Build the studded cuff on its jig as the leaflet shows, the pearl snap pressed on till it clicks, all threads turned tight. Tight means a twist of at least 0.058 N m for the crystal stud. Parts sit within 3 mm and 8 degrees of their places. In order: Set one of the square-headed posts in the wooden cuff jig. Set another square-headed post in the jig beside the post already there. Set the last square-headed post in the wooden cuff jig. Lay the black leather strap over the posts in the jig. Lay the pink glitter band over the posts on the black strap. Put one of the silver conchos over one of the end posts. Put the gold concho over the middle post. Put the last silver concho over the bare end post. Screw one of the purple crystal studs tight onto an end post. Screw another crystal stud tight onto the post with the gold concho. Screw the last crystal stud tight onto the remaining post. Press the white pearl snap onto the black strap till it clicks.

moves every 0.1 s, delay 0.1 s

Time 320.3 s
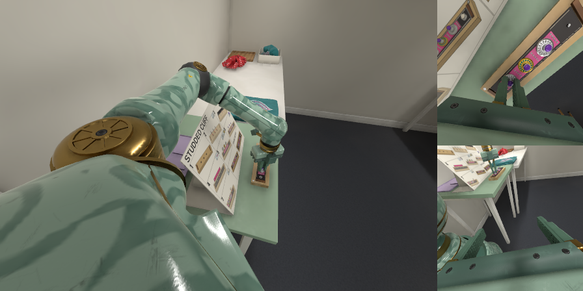C544 R571624208498543590600496504110e521583110 L547633349500600499599500512012e484543357 E560545

L500501500500556499500
L500500500501556499500
L500501500501556499500
L500501500500556500500
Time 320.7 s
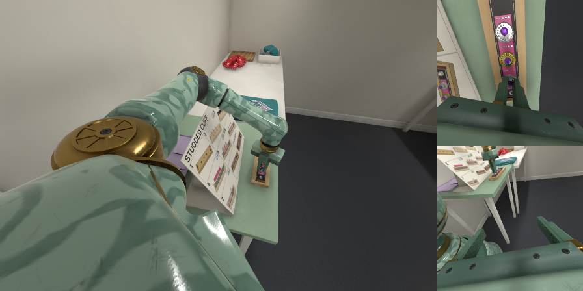C544 R571624208498543590600496504110e521583110 L547634349500600500575500434012e483546357 E560545

L500500500500553500500
L500501500500545500500
L500501500500535500500
L499501500500525500500
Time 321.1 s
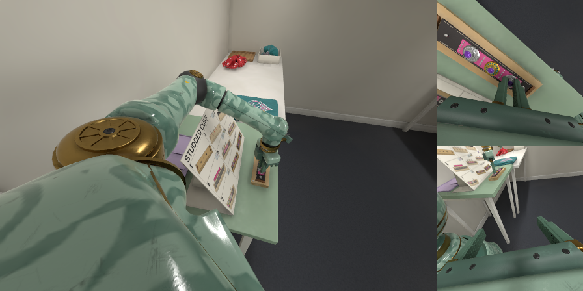C544 R571624208498543590600496504110e520583110 L547634349499600500509500400012e482548357 E560545

L499501500500517500500
L499501500500511500500
L500502500500507500500
hold
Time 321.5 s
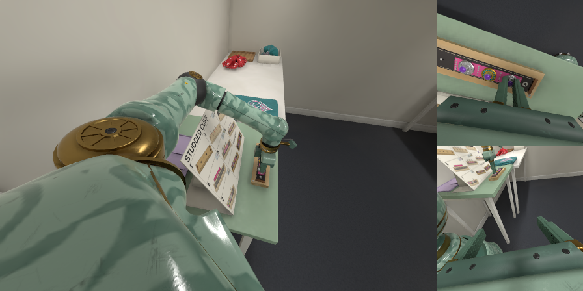C544 R571624208498543590600496504110e521583110 L547634349499600500480500402012e481549357 E560545

hold
L500500500500500500510
hold
hold
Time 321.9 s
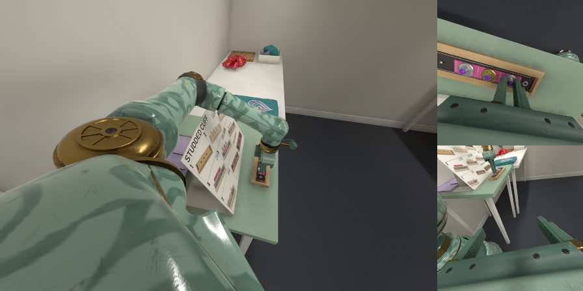C544 R571624208498543590600496504110e521583110 L547634348499600500477500403021e482549357 E560545

L500495500
L500488501
L503483504501501499500
L506483507504502499500
